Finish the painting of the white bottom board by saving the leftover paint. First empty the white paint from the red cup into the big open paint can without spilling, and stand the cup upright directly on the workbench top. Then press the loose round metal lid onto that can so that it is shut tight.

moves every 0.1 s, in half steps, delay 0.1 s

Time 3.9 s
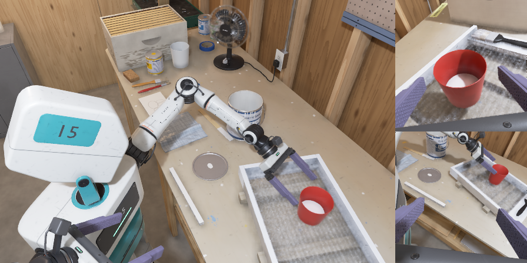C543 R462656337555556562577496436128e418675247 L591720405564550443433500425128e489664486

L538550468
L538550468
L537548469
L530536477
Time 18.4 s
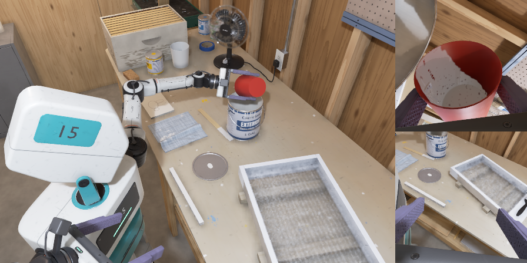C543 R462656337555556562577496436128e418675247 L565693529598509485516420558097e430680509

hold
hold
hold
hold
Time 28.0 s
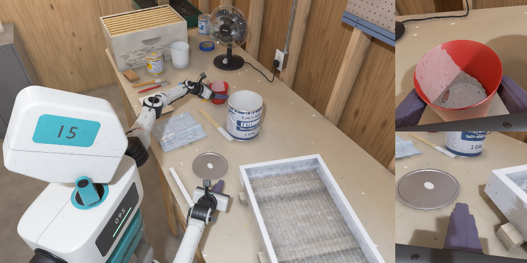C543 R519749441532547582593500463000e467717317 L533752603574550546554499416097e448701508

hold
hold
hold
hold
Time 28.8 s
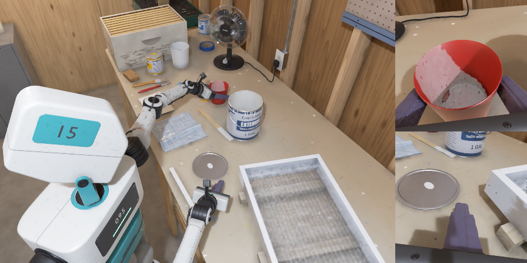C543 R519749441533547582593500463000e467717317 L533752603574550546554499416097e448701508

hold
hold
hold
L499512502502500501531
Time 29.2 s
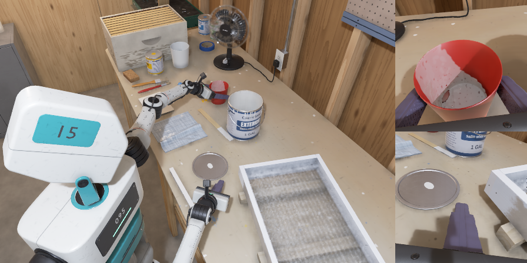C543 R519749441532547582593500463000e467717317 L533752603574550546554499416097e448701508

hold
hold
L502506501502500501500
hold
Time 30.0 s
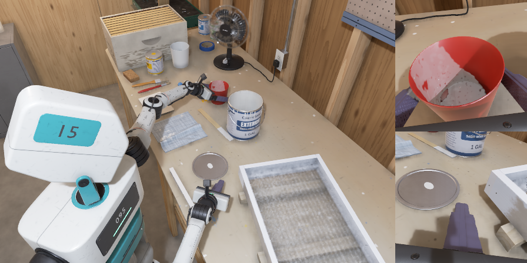C543 R520749441532547582593500463000e467717317 L533754603573550546553500415128e447701508

L487492494
L477482487
L462466475e422462506
L450452460499502502496e406446501
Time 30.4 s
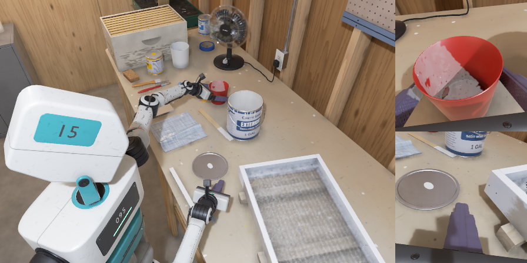C543 R520749441532547582593500463000e467717317 L530752601573550546554500416128e441698509

L448442441496504507500e410418491
L456442425492506512488
L473450410491508518500
L485462399486510524484
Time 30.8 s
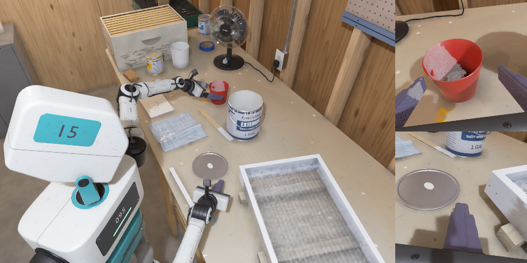C543 R520749441532547582593500463000e468718317 L519740589571555544552501415122e423680507

L489474392482512527500
L491484391482512527491
L490496388483512529500
L488510387482514531491
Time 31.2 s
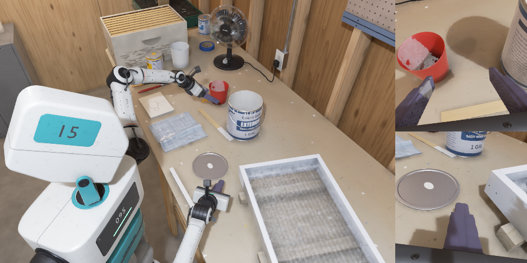C543 R520749441532547582593500463000e468718317 L516733567561572533546501411097e422655500

L486524387481512528500
L484532389481512528490
L486534390483512529500
L487536393483512529491
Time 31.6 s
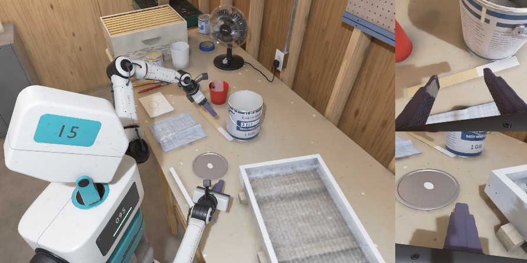C543 R520749441532547582593500463000e467718317 L513737542546587518537500407078e428642492

L485536392483512529500
L485534392483510529491
L485532392484510528500
L486530395482512527493
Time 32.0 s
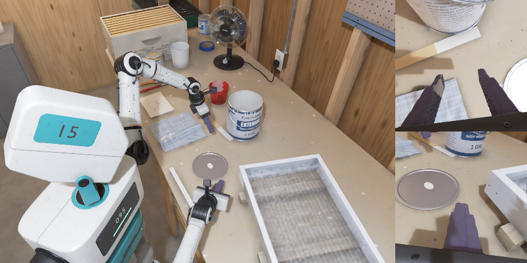C543 R520749441533547582593500463000e468718317 L510745518526597504530496405060e438635488

L486528402483510525500
L489524419486508522497
L492516442490506515500
L495508468494504508500
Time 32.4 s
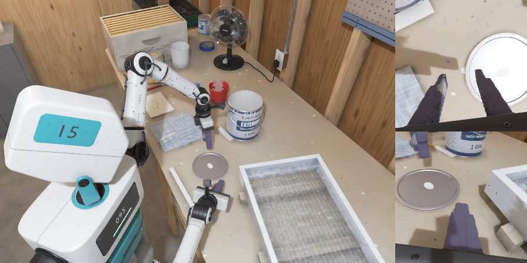C543 R520749441533547582593500463000e468718317 L507751497507599492524491403050e448634486

L497504486
hold
hold
L500500500
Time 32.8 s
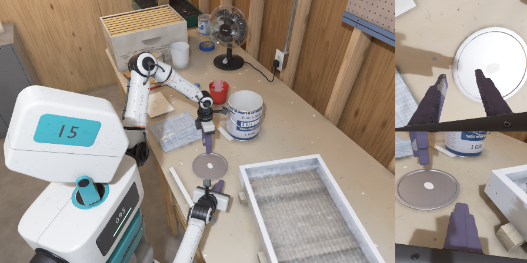C543 R520749441532547582593500463000e468718317 L506752492503599490523490403050e450635486

hold
hold
hold
hold
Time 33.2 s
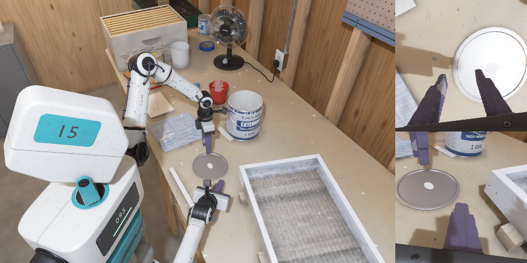C543 R520749441532547582593500463000e468718317 L506752492503599490523489403050e450635486

hold
hold
hold
R500502500 L500502500
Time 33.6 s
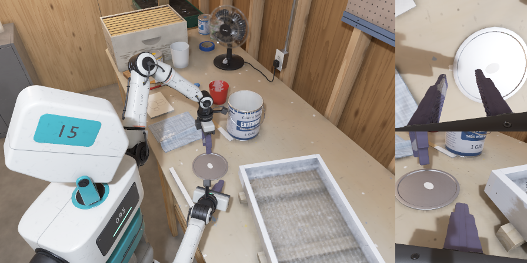C543 R520749441532547582593500463000e467718317 L506752492503599490523489403050e450635486

R499514502 L501512498
R501526503 L501524498
R502540504 L501538498
R501550503 L502544497
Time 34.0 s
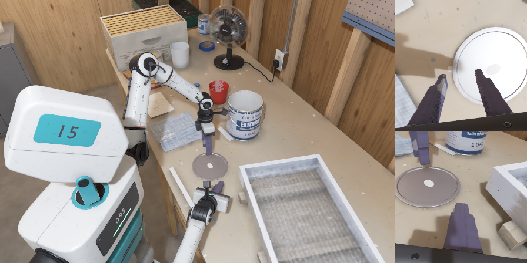C543 R520752442532547582593500463000e467719318 L506755492503599490523489403050e451636487

R499542502 L502538497
R500526500 L501524498
R500514500 L500516500
hold
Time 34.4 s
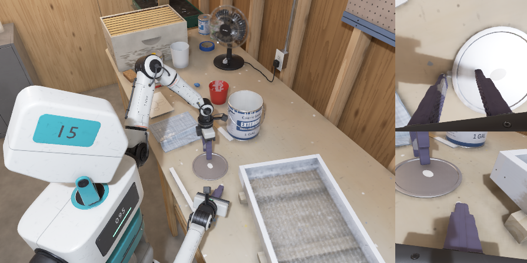C543 R520759442533546583593500463000e465723319 L507761492503600490523490403050e455639489

hold
hold
hold
hold
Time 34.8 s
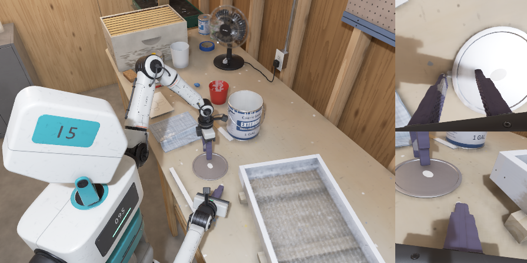C543 R520759442533545583593500463000e465723319 L507761492503600491523491403050e456638488

R500512500 L503514492
R500508500 L505512482
L509508465
L514506447
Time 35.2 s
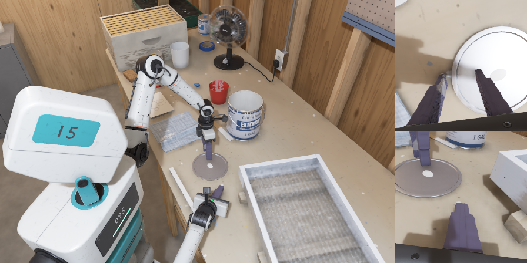C543 R520759442533546583593500463000e465723319 L507761492502600493523492403052e457638487

L514504442
L512502448
L511500454496498499500
L510500466496496499500
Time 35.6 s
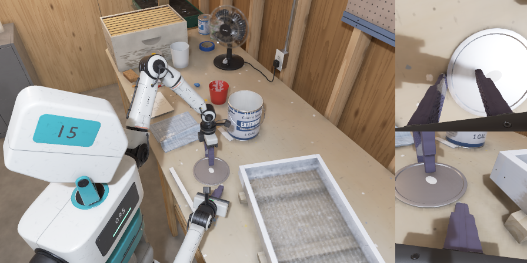C543 R520759442533546582593500463000e465723319 L509761482502600491523491403050e460636485

L508500477497494498500
L507500483
L505502489
L504500491497498501500
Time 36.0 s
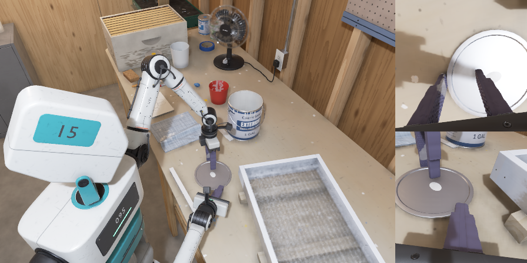C543 R520759442533546582593500463000e465723319 L510761477503600491526490404051e462635483

L503494492
L503488492
L503484492496498502500
L506484492496496507500
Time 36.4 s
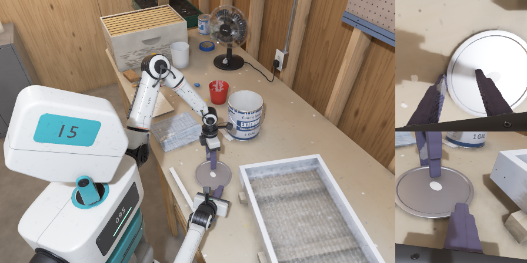C543 R520759442533546582593500463000e465723319 L510760476502600491527491404051e461634482

L506488492493498514500
L504492491488498521500
L503496492486498524500
L504496491486498524500
